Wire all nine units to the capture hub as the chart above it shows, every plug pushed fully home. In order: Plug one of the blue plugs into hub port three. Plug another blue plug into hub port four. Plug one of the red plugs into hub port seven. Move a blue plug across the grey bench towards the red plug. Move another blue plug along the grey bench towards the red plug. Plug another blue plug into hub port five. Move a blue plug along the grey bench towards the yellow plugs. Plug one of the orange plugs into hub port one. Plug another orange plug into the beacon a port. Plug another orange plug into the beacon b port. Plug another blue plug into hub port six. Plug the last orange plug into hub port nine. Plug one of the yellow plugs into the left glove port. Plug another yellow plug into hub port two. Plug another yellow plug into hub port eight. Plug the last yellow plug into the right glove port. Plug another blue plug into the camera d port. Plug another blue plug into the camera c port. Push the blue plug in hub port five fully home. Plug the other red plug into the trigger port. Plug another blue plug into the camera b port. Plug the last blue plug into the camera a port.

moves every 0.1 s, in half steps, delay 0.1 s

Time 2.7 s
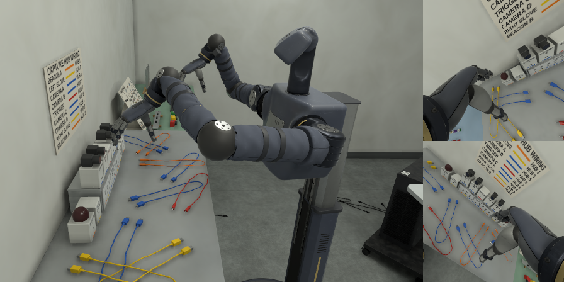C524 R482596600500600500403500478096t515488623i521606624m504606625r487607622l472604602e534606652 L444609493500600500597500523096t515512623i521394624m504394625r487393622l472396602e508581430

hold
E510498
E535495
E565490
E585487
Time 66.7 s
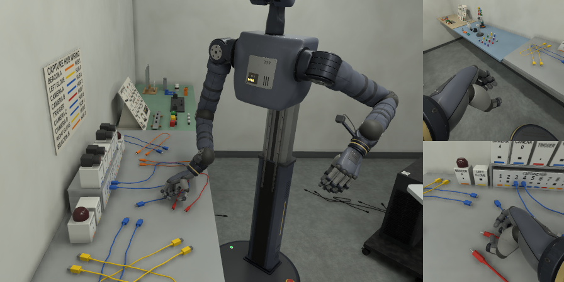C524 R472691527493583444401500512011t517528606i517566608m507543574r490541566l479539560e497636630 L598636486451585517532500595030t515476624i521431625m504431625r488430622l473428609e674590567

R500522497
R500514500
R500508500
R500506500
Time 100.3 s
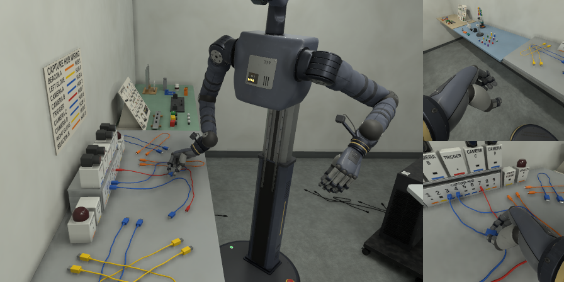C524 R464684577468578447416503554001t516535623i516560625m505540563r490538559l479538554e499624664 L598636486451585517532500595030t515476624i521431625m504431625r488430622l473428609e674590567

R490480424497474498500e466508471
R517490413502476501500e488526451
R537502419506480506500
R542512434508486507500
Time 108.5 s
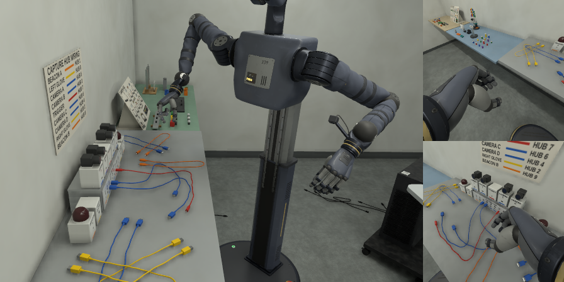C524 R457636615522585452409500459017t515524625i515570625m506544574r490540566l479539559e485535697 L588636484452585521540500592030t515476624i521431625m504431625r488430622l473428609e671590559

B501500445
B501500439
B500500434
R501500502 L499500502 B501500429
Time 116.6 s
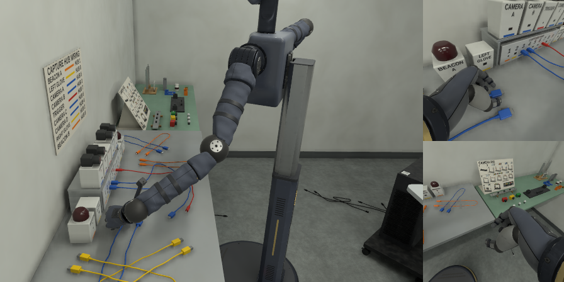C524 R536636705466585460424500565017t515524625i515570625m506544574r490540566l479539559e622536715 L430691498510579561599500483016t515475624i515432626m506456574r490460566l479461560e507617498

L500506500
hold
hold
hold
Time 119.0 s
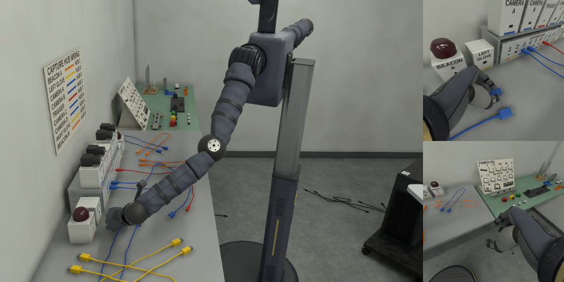C524 R536636706466585460424500565017t515524625i515570625m506544574r490540566l479539559e622536715 L430692498510579561599500483003t516467624i516441626m507456565r490459557l479460552e506617499

hold
hold
Ll501500501
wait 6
L500500500
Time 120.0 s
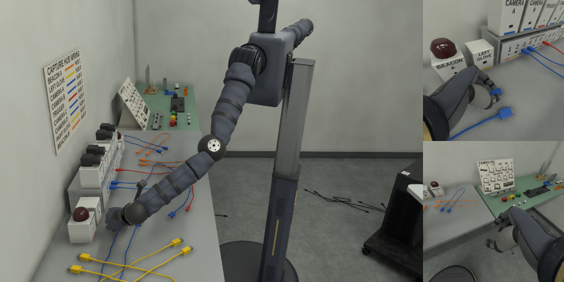C524 R536636706466585460424500565017t515524625i515570625m506544574r490540566l479539559e622536715 L430692498510579561599500483001t516467624i516441626m506460563r491462559l480462554e506617499

L500494500
L498488501
L500480500
L501468502497498499500
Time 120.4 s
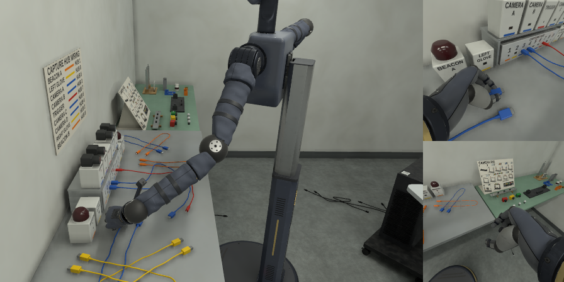C524 R535636705466585460424500565017t515524625i515570625m506544574r490540566l479539559e622536715 L430691498510579561599500483001t516466624i516440626m506460563r491462559l480462554e507617498

L502460506497496497500
L504464511493488492500
L505472513488478490500e562484467
L504476516485474488500e555478465
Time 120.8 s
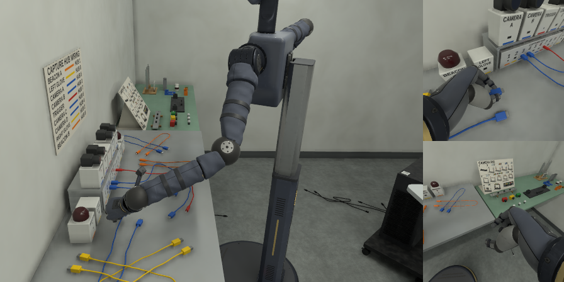C524 R536636705466585460424500565017t515524625i515570625m506544574r490540566l479539559e622535715 L431683499510581557599495490001t516466624i516440626m506460563r491462559l480462554e517617494

L502478518486474486500
L500480519488472485500
L500482519489472487500
L501484521491474486500
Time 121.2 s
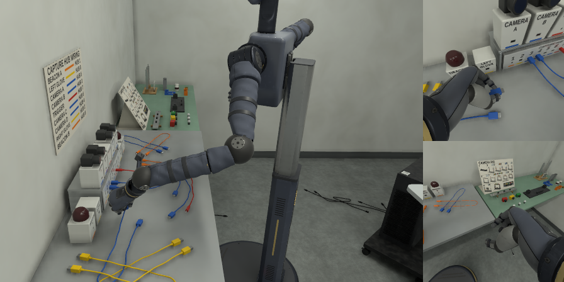C524 R536636705466585460424500565017t515524625i515570625m506544574r490540566l479539559e622536715 L431679503508586550598484512001t516466624i516440626m506460563r491462559l480462554e527611487

L500486523493472486500
L499488526495470487500
L499488526495470487500
L499488528495468487500
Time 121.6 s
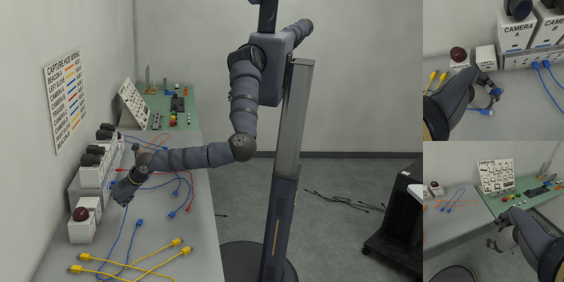C524 R536636705466585460424500565017t515524625i515570625m506544574r490540566l479539559e622536715 L431676508506588547591476533001t515466624i516440626m506460563r491462559l480462554e528608484

L501490532496466489500
L500492534497466491500
L498492535499466492500
L498492537500464494500
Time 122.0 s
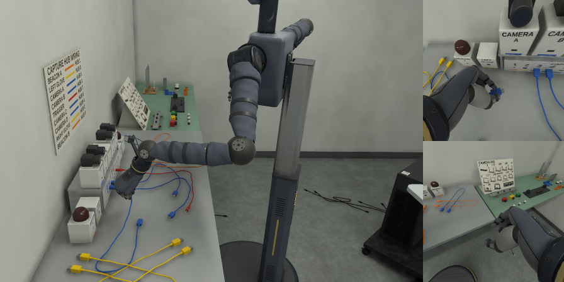C524 R536636705466585460424500565017t515524625i515570625m506544574r490540566l479539559e622535715 L431674515501589545577471556001t515466624i516440626m506460563r491462559l480462554e528613488

L499496539501464496500
L498498541499466498500
L496500542499466503500
L497502544499466504500
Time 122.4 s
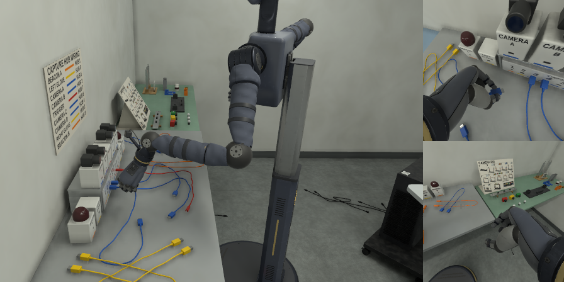C524 R536636705466585460424500565017t515524625i515570625m506544574r490540566l479539559e622535715 L430673524491589544559469575001t515466624i516440626m506460563r491462559l480462554e527621497

L497502544498466505500
L497504546496466508500e497532556
L496506546495466510500e498530560
L494508547494468513500e499532566
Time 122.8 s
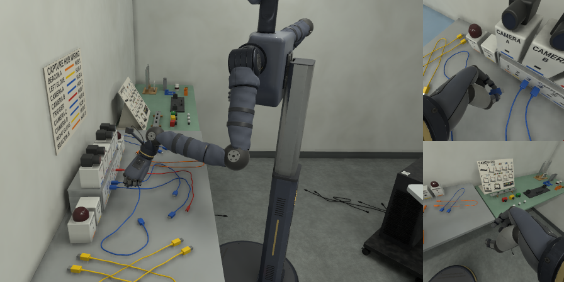C524 R536636705466585460424500565017t515524625i515570625m506544574r490540566l479539559e622535715 L428673533475589538538474589001t515466624i516440626m506460563r491462559l480462554e527629509

L494510547494468513500e497530569
L492510548492468513500e494524570
L491510550490470514500e489520570
L491514550486472516500e481514560
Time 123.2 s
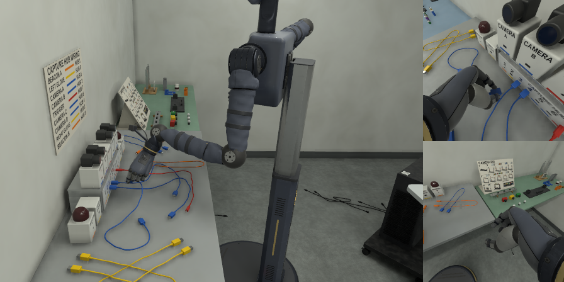C524 R536636705466585460424500565017t515524625i515570625m506544574r490540566l479539559e622535715 L426675543458587524518482597001t515466624i516440626m506460563r491462559l480462554e526635525

L489516551485472518500e471508549
L484518550485472518500e459502547
L480520552485474516500e452500549
L473524550488482513500e452498556
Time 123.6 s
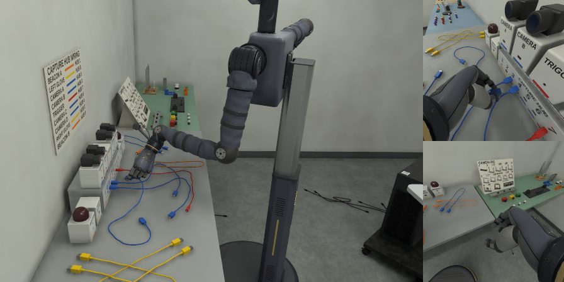C524 R536636705466585460424500565017t515524625i515570625m506544574r490540566l479539559e622535715 L422679554443582504498494600001t515466624i516440626m506460563r491462559l480462554e520637537

L468526548490488508500e455494559
L465526534
L467522520
L479512507
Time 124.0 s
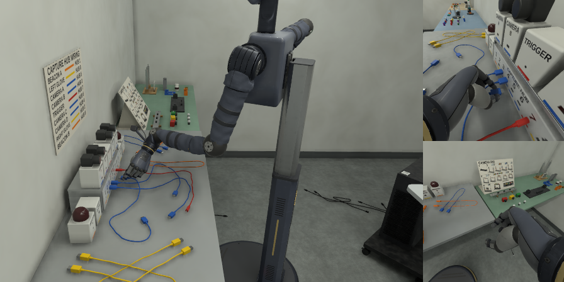C524 R536636706466585460424500565017t515524625i515570625m506544574r490540566l479539559e622535715 L415684563439579494490500600001t514466624i516440626m506460563r491462559l480462554e510636548

hold
L502500499
hold
hold
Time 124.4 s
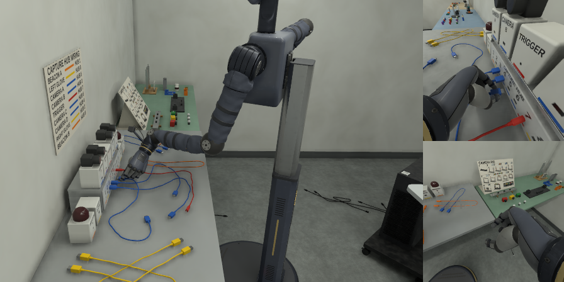C524 R536636705466585460424500565017t515524625i515570625m506544574r490540566l479539559e622535715 L413685563439579494490500600001t514466624i516440626m506460563r491462559l480462554e507635550

hold
hold
hold
hold
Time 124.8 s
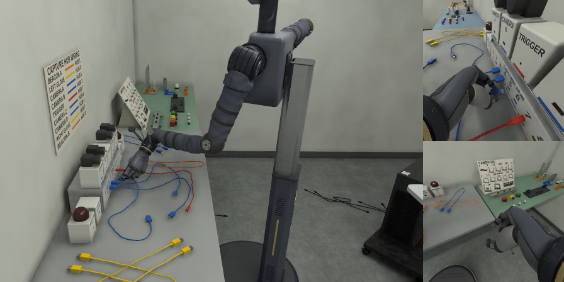C524 R536636706466585460424500565017t515524625i515570625m506544574r490540566l479539559e622535715 L413685563439579495491500600001t514466624i516440626m506460563r491462559l480462554e507635550

hold
hold
hold
hold
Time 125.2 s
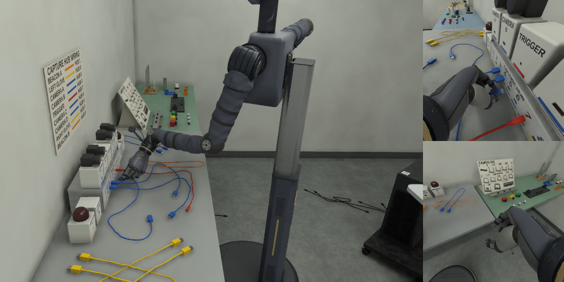C524 R536636706466585460424500565017t515524625i515570625m506544574r490540566l479539559e622535715 L413685563439579495491500600001t514466624i516440626m506460563r491462559l480462554e507635550

hold
hold
hold
hold
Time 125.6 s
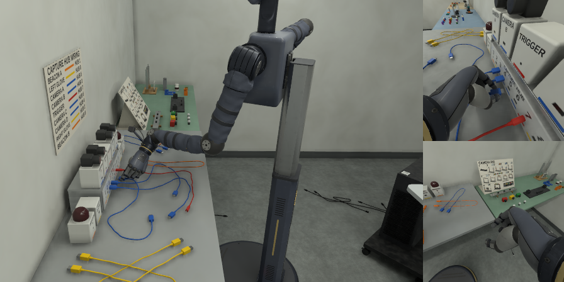C524 R536636705466585460424500565017t515524625i515570625m506544574r490540566l479539559e622535715 L413685563439579495491500600001t514466624i516440626m506460563r491462559l480462554e507635550

L494500500501494502500
L489500500499490504500
L485498501499490503500
L485498501501490502500
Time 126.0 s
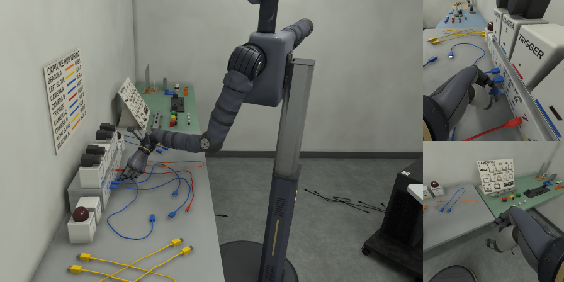C524 R536636705466585460424500565017t515524625i515570625m506544574r490540566l479539559e622535715 L412685563438578492486499599001t514466624i516440626m506460563r491462559l480462554e506635552

L489498500
L493500498500498500500
L492500496
L491500499
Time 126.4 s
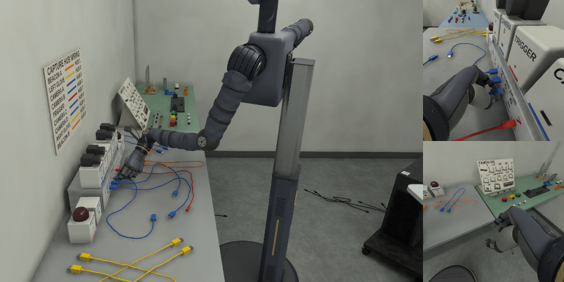C524 R536636706466585460424500565017t515524625i515570625m506544574r490540566l479539559e622535715 L409685563438578489482499598001t514466624i516440626m506460563r491462559l480462554e503634554

L491500499500498500500
L489500500
hold
hold
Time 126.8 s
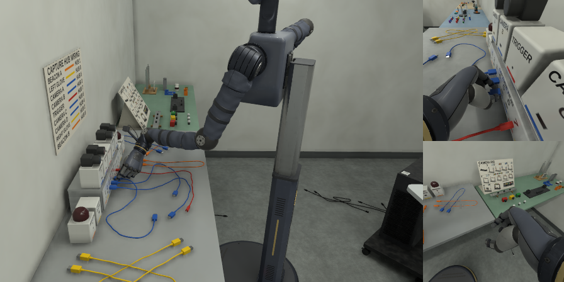C524 R536636706466585460424500565017t515524625i515570625m506544574r490540566l479539559e622535715 L408685563438578489481499598000t512465623i516439626m506460563r491462559l480462554e501633555

L494502502500500500500
hold
L494500502
hold
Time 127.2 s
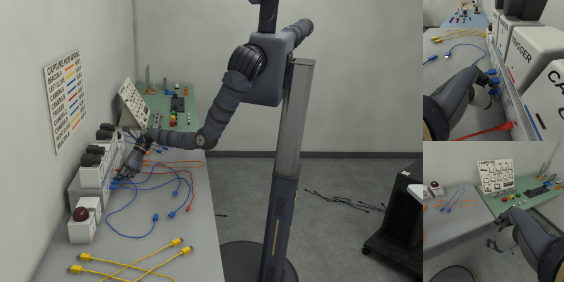C524 R536636705466585460424500565017t515524625i515570625m506544574r490540566l479539559e622535715 L408685563438578488481500598000t511465623i516439626m506460563r491462559l480462554e501633555

hold
hold
hold
hold
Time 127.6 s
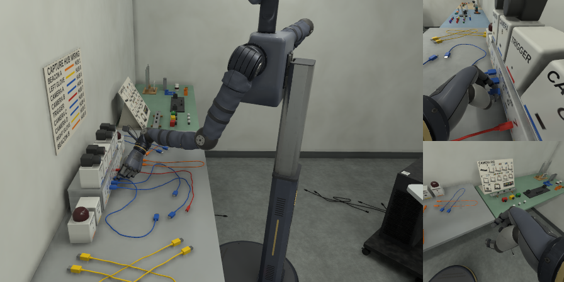C524 R536636705466585460424500565017t515524625i515570625m506544574r490540566l479539559e622536715 L408685563438578488481500598000t511464623i516439626m506460563r491462559l480462554e501633555

hold
L493500505500496500500
L492500507500492500500
L488500509500490500500
L484500510501488502500
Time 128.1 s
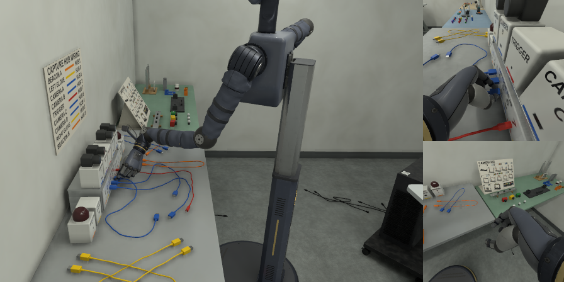C524 R536636705466585460424500565017t515524625i515570625m506544574r490540566l479539559e622535715 L408685563439578486477500597000t511464623i515438626m506460563r491462559l480462554e499632557

L482500509501490502500
L482500509500492500500
L479500507
L479502506
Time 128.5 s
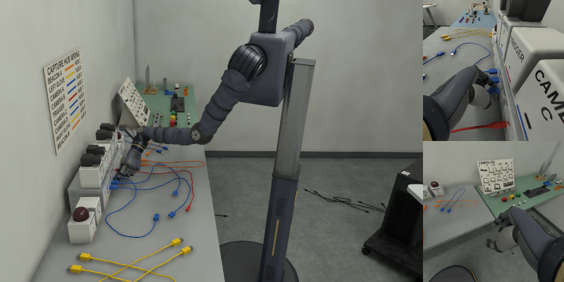C524 R536636705466585460424500565017t515524625i515570625m506544574r490540566l479539559e622535715 L407684564440578481469500595000t510459621i515434627m506460563r491462559l480462554e495629562

L482502504
hold
hold
hold
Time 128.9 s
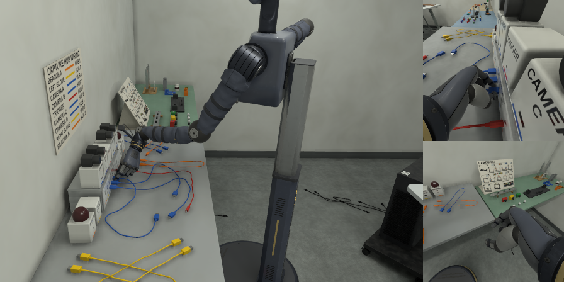C524 R536636705466585460424500565017t515524625i515570625m506544574r490540566l479539559e622535715 L405685564441578480468500595000t510458621i515433627m506460563r491462559l480462554e493628563

L496502501503504501500t505483492i504527491l499500500
L504502501503506501500t500501500i500501500l500500501
L504502501500508500500t500501500i500498500l501500500
L502502499500506500500t499502500i500497500l501500500
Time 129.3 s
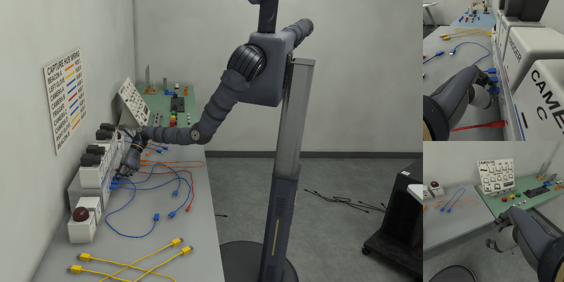C524 R536636705466585460424500565017t515524625i515570625m506544574r490540566l479539559e622536715 L406685564440578482471499596000t510460621i514432627m506460563r490462559l479462555e495630561

L503502497500506500500t499502500i500497500
L502500495500510500500t501507501i500498499m500499503r500500502l500500501
L502500493500512500500t503510502i500501499m500498507l500500503
L502500493500510500500t504509502i500503499m501498507r500499505
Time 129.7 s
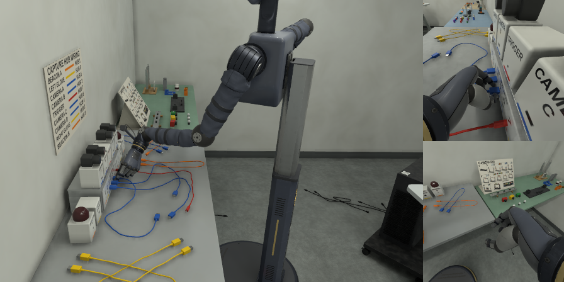C524 R536636706466585460424500565017t515524625i515570625m506544574r490540566l479539559e622536715 L406685564439578486477499597005t510465622i514429626m506459565r491462560l479462555e498631559

L502494495t503506502i500504500m501498506r500499503
L506484498t502503501i500503499l500500501
L513470502m500499504r500499501l500500501
L524460502t501500500m500500502
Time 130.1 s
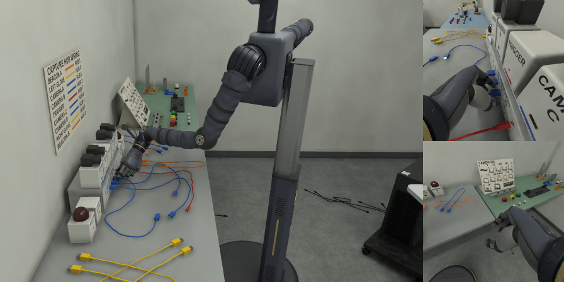C524 R536636705466585460424500565017t515524625i515570625m506544574r490540566l479539559e622535715 L407682563439578488480500598012t514472624i515433625m507457572r491461563l479462557e500633556

L539454503m500499502r500499501l500499501e530514478
L546454503r499499501l500499501
L529474502r499499501
L509492501r500499502l500500501
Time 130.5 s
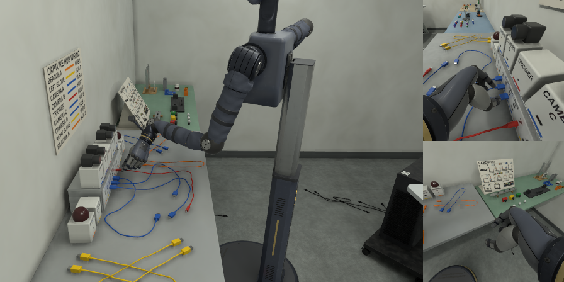C524 R536636705466585460424500565017t515524625i515570625m506544574r490540566l479539559e622536715 L416673564439578488480499598012t514472624i515434625m507456574r490460565l479461559e507635552

L500500500
Lr500500501
hold
hold
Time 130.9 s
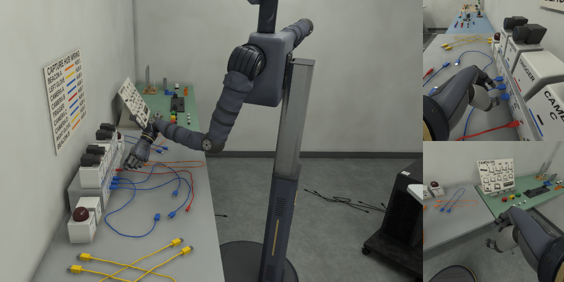C524 R535636706466585460424500565017t515524625i515570625m506544574r490540566l479539559e622536715 L416672564439578488480500598012t514472624i515434625m507456574r490460566l478461560e508636552

L506488476504508499500t500503500i500498500
L510478452509516495500
L507480431511524490500
L499486420514534486500
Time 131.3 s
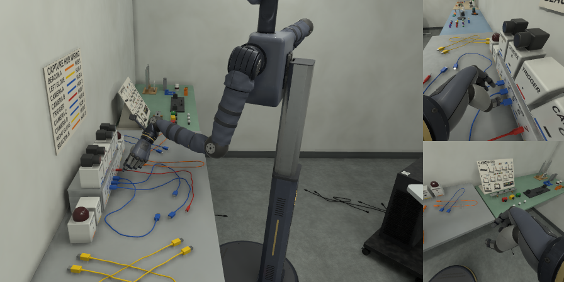C524 R536636706466585460424500565017t515524625i515570625m506544574r490540566l479539559e622536715 L417669557440580496488496599016t514475624i515432625m507456574r490460566l478461560e511637546

L494488413516542486500e525484387
L493490411514544486500e522472379
L497494410510546486500
L500496411508546487500
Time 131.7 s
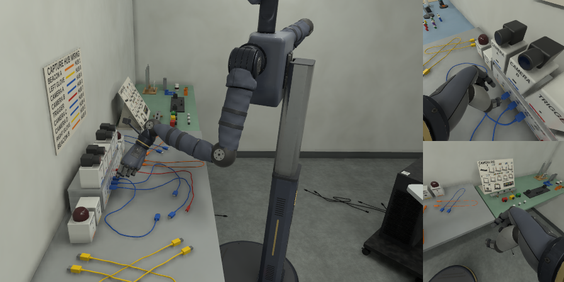C524 R536636705466585460424500565017t515524625i515570625m506544574r490540566l479539559e622536715 L417668539453585522519485597016t514475624i515432625m507456574r490460566l478461560e517633522

L505498413507546489500
L510502416505548492500
L518504419502548493500e526426401
L523506423501548497500
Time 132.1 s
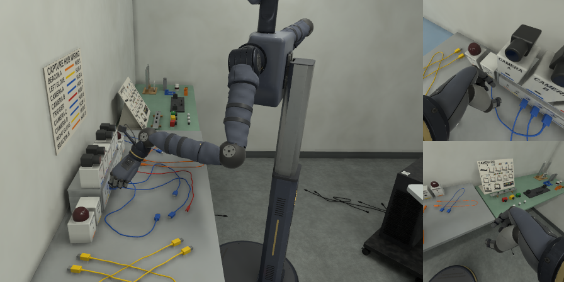C524 R536636705466585460424500565017t515524625i515570625m506544574r490540566l479539559e622536715 L419668520471587540551479583016t514475624i515432625m507456574r490460566l478461560e522622499

L529508428500548500500
L536510434499548504500
L543512442501546508500
L546514449503542509500
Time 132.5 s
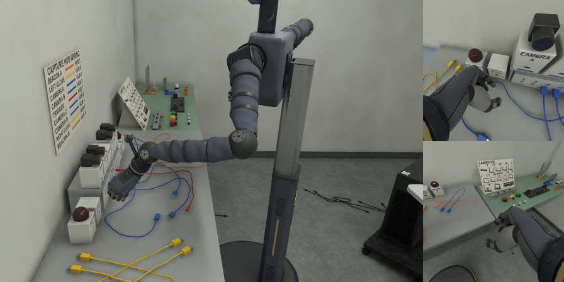C524 R536636705466585460424500565017t515524625i515570625m506544574r490540566l479539559e622536715 L427670505487587547578480559016t514475624i515432625m507456574r490460566l478461560e528604481

L541512462503536509500
L535510473503528509500
L527510482503520508500
L523508487503516508500e509488495
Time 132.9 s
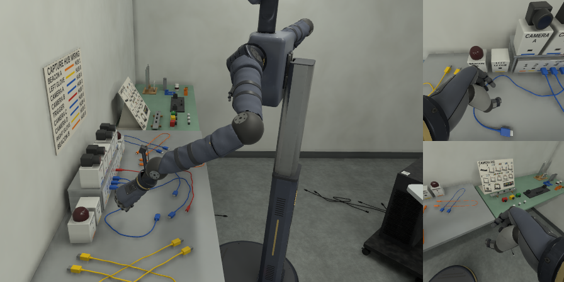C524 R536636705466585460424500565017t515524625i515570625m506544574r490540566l479539559e622536715 L436672497493585552592485537016t514475624i515432625m507456574r490460566l478461560e530588472

L525508487503516508500
L531510487503518508500
L538512488506522511500
L545516490509526512500
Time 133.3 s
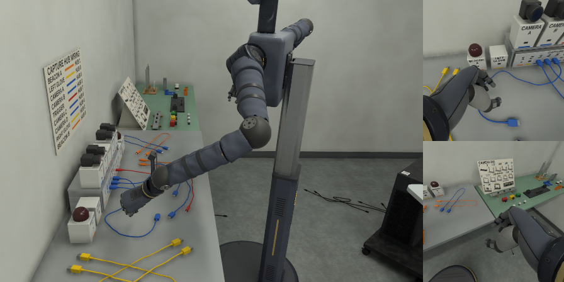C524 R536636705466585460424500565017t515524625i515570625m506544574r490540566l479539559e622536715 L442674495495584554596490525016t514475624i515432625m507456574r490460566l478461560e536592474

L551522494509528514500
L553526500510526516500
L552532509508518510500
L546532515504510505500
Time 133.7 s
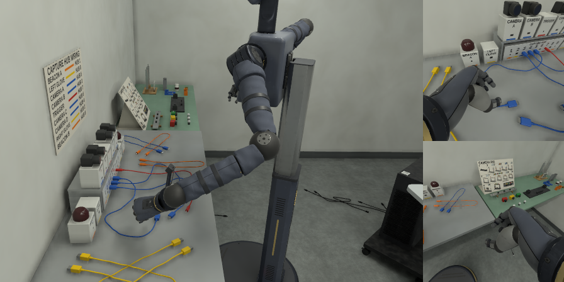C524 R536636705466585460424500565017t515524625i515570625m506544574r490540566l479539559e622535715 L454679494497579561600499506016t514475624i515432625m507456574r490460566l478461560e546606484

L527520511
L510506503
hold
hold
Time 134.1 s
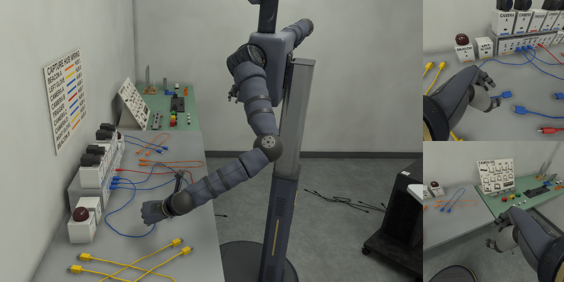C524 R536636706466585460424500565017t515524625i515570625m506544574r490540566l479539559e622535715 L459683496498579562600500503016t514475624i515432625m507456574r490460566l478461560e549609488

hold
hold
L500506519500502500500
L498512537500506500500e494504502
